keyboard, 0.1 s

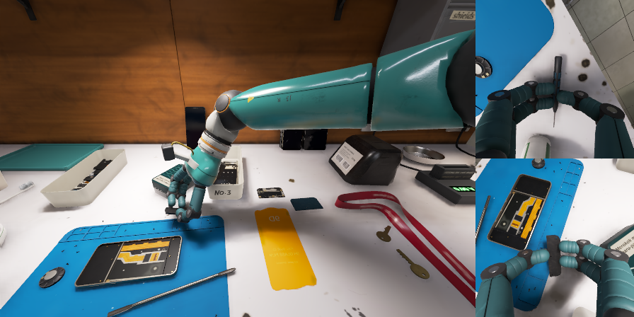R -127 271 269, -51 82 -24, -47 -3 88, 12, tips 0 -16 130, 12 14 131, -12 13 131. L -376 291 95, 1 100 2, -64 2 -77, 2, tips 0 11 130, 12 -8 131, -12 -8 131. Base. Head -1 29. Camera 1047, 0 48 88, 100 0 0

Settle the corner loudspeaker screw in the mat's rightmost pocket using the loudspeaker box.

R> d1 x12 L> x2
